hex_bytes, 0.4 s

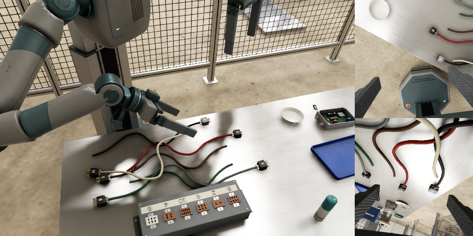R 9 608 612, 76 63 16, -37 22 90, 128. L 186 405 755, 0 100 0, -62 0 -78, 128. Camera 697, -1 70 72, 100 1 0

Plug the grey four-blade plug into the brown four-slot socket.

62095591D7896D79D3000800800800800800800000
